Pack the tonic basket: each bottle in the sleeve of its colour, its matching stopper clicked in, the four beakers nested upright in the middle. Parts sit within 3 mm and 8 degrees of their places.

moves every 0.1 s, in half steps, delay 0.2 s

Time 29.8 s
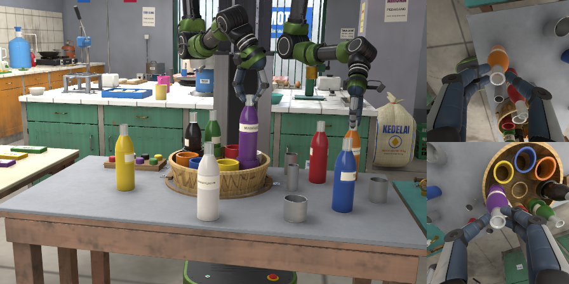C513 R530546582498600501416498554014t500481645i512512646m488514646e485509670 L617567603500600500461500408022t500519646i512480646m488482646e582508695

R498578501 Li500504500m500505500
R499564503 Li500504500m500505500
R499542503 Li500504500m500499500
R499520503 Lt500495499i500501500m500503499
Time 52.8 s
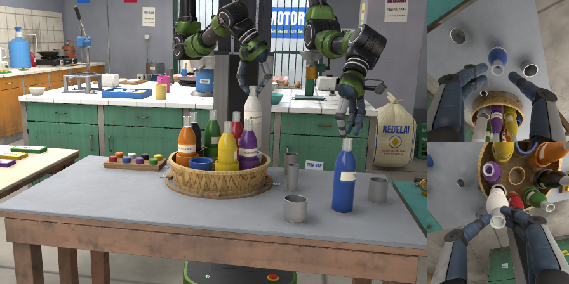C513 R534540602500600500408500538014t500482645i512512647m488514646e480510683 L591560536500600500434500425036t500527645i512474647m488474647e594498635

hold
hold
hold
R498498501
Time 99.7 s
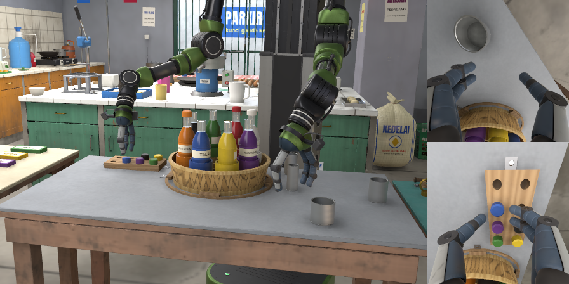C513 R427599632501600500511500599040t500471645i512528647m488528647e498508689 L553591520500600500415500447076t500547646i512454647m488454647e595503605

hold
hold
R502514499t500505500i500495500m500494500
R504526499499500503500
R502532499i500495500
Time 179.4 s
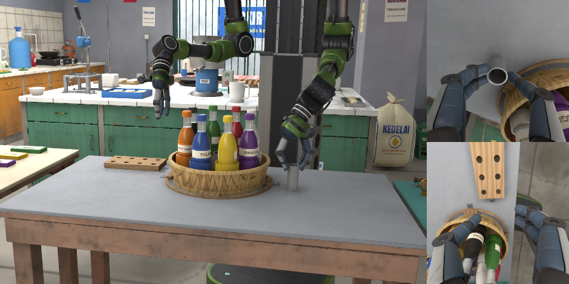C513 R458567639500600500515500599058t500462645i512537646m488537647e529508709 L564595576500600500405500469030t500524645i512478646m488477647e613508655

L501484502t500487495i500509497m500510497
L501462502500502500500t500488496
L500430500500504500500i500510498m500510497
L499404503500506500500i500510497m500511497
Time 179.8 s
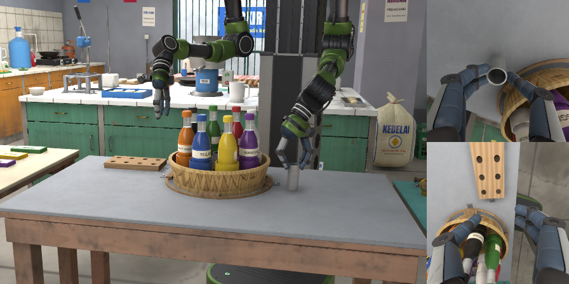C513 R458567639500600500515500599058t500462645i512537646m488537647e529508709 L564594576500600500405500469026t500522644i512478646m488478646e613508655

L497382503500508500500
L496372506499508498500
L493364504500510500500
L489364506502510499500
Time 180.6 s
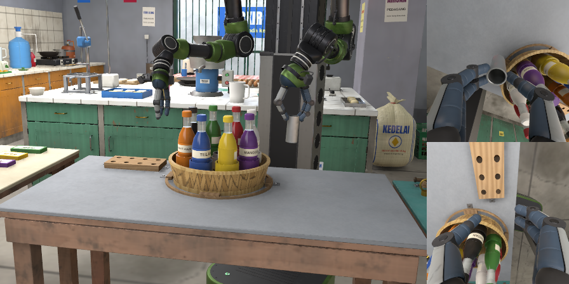C513 R458567639500600500515500599058t500462645i512537646m488537647e529508709 L562555577500600499402500478026t500521644i512478646m488478646e615507659

L432404529502518499500
L411434538502520499500
L392462544502522499500
L382478550501522502500
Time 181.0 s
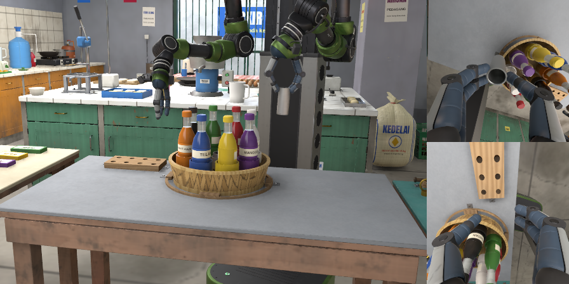C513 R458567639500600500515500599058t500462645i512537646m488537647e529508709 L553536580500600499401500488026t500521644i512478646m488478646e614509652

L376486552501522502500
L374490552501524502500
L378500551501524502500
L387518546501522502500
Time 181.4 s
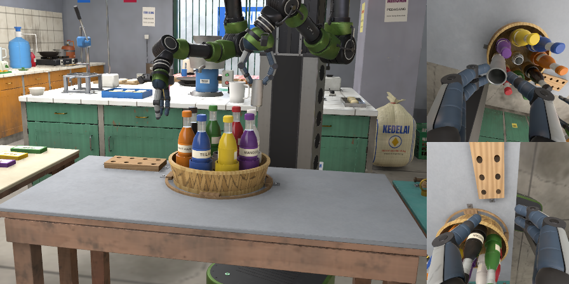C513 R458567639500600500515500599058t500462645i512537646m488537647e529508709 L533532588501600499400501501026t500521644i512478646m488478646e610510643

L408552539501520502500
L428586530501518502500
L451614523501516502500
L467628515501514502500
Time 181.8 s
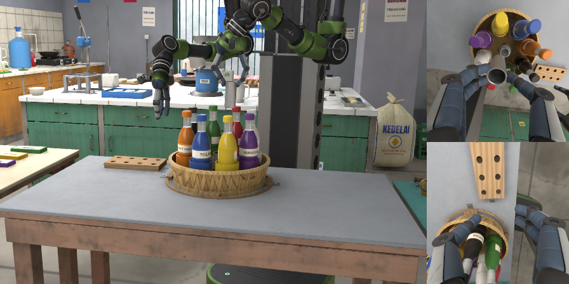C513 R457567639500600500515500599058t500462645i512537646m488537647e529508709 L515536595501600499401501514026t500521644i512478646m488478646e601510636

L482630510501512502500
L493624504501508502500
L499602503501506502500
L503574501t500490497
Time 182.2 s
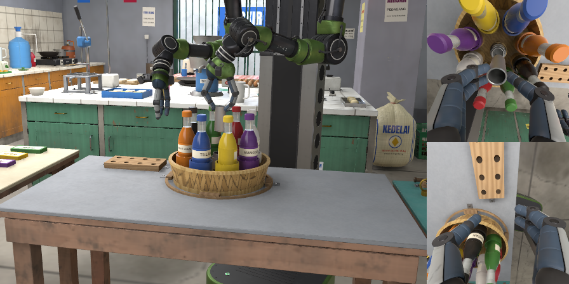C513 R458567639500600500515500599058t500462645i512537646m488537647e529507709 L508557598501600500402501522026t500521644i512478646m488478646e600510635

L503542501
hold
hold
hold
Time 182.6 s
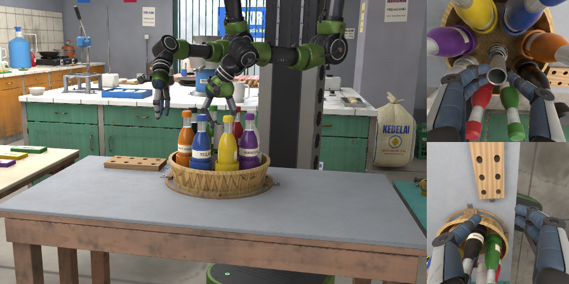C513 R458567639500600500515500599058t500462645i512537646m488537647e529508709 L508569598500600500403500524026t500522644i512478646m488479646e600510636

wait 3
L502498499
hold
hold
L502502499499500498500
L501506497501500496500
L501514497500500494500
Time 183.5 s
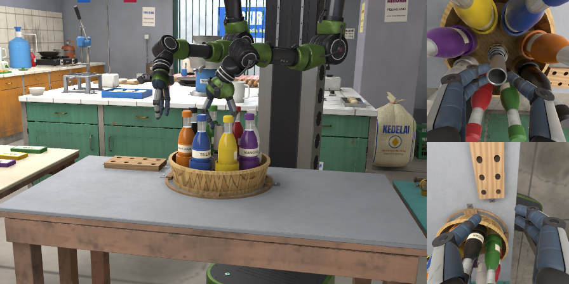C513 R458567639500600500515500599058t500462645i512537646m488537647e529508709 L508569597500600500403500524026t500522644i512478646m488479646e601510636

L501524497500500494500
L502544499
L500562500
L501572502
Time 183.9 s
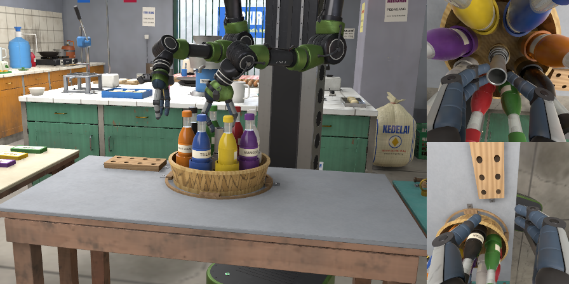C513 R458567639500600500515500599058t500462645i512537646m488537647e529508709 L508572597504600500403504523026t500522644i512478646m488479646e599509635

L503570501
L503556501
L503538501
L501520502
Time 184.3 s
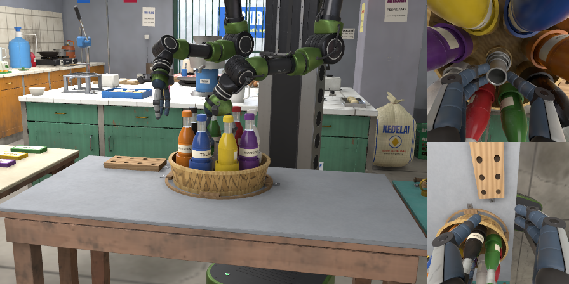C513 R458567639500600500515500599058t500462645i512537646m488537647e529508709 L508584597504600500403504524026t500522644i512478646m488479646e597509634

hold
hold
hold
Lt500493498i500507498m500508497
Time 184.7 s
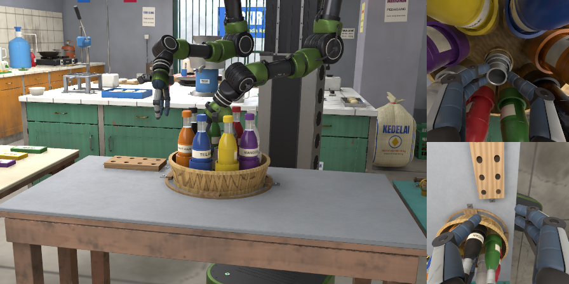C513 R458567639500600500515500599058t500462645i512537646m488537647e529507709 L508588597504600500403504524026t500522644i512478646m488479646e596509633

L503498501500498500500t500498499i500503499m500503499
Lt500501500i500499500m500499500
L503496501500496500500t500502500i500498500m500498500
L502482499t500503500i500496500m500496500
L502464499499498503500t500504500i500495500m500495500
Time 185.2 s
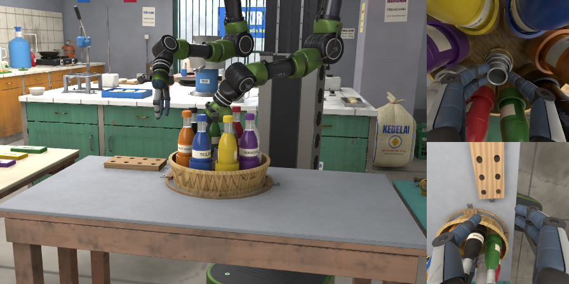C513 R458567639500600500515500599058t500462645i512537646m488537647e529508709 L508588597504600500403504523029t500524645i512478646m488478646e596509633

L503434501499498504500t500512500i500488500m500487500
L504408501499498504500t500513500i500487500m500486500
L509386501499494504500t500511501m500489500
L516376497499488503500
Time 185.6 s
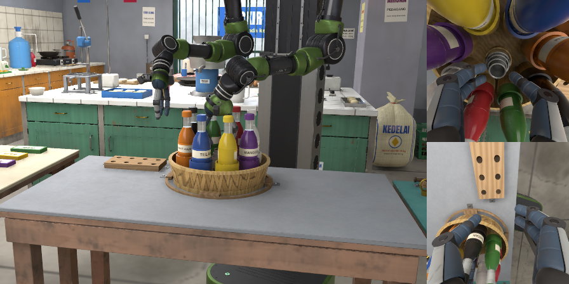C513 R458567639500600500515500599058t500462645i512537646m488537647e529508709 L508581597502600500402502521044t500531645i512470646m488470647e598509634

L534376495501482502500
L553382489501478502500t500501500
L579402484501474502500
L601426479500470500500
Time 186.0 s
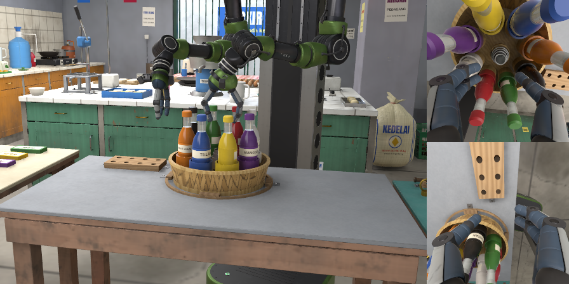C513 R458567639500600500515500599058t500462645i512537646m488537647e529508709 L511560596500600500401500514060t500539646i512462646m488462646e602510637

L618452476500468500500
L628470472499468498500
L632480471499468498500
L632482471499468498500
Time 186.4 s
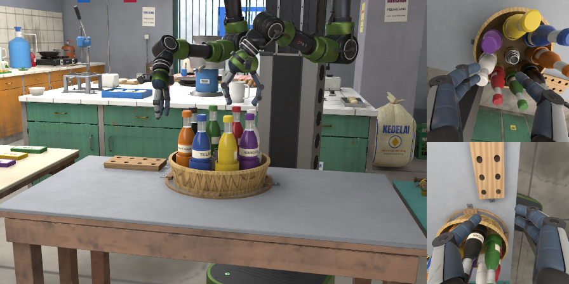C513 R458567639500600500515500599058t500462645i512537646m488537647e529508709 L528548592499600500400499497060t500539645i512462646m488462646e612510643

L630482472501468497500
L630482472499468498500
L626484473499468498500
L616486476499472498500
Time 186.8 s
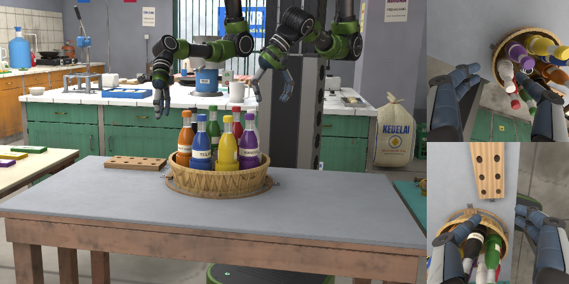C513 R458567639500600500515500599058t500462645i512537646m488537647e529508709 L550545587499600500402499478060t500539645i512462646m488462646e620507655

L594490479499476498500
L569492486499484498500
L539496491499490498500
hold
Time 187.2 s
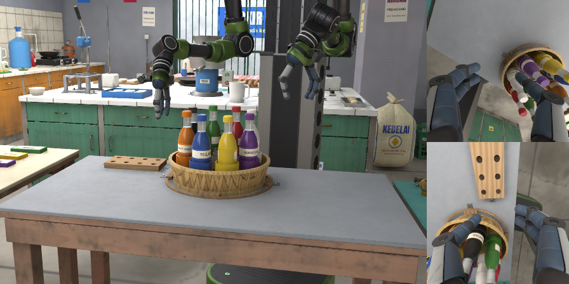C513 R458567639500600500515500599058t500462645i512537646m488537647e529508709 L568542583499600500407499463060t500539645i512462646m488462646e619505666

hold
L503500501
hold
hold
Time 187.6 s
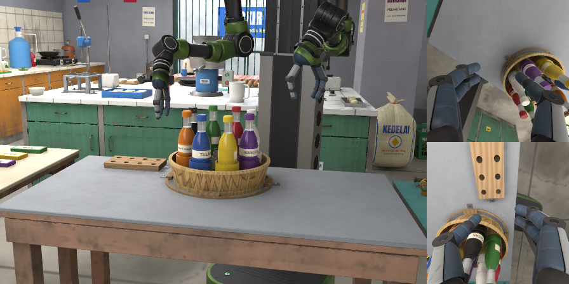C513 R458567639500600500515500599058t500462645i512537646m488537647e529508709 L571542582500600500408500460060t500539645i512462646m488462646e617504668

hold
hold
hold
hold
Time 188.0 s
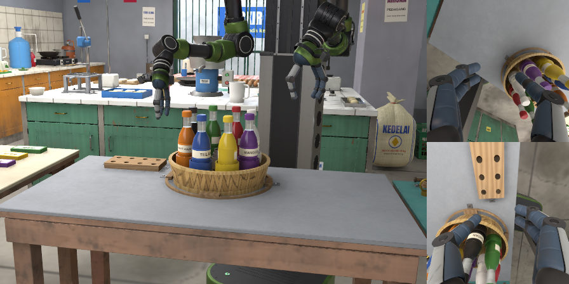C513 R458567639500600500515500599058t500462645i512537646m488537647e529508709 L572542582500600500408500460060t500539645i512462646m488462646e617504669

hold
hold
hold
hold
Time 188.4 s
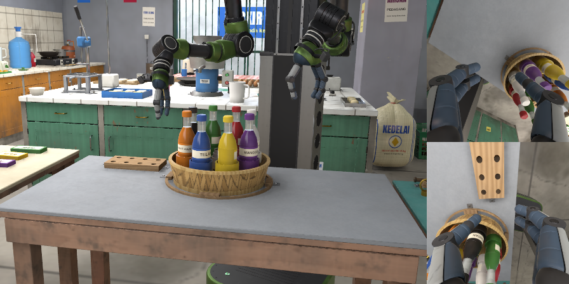C513 R458567639500600500515500599058t500462645i512537646m488537647e529508709 L572542582500600500408500460060t500539645i512462646m488462646e617504669

done
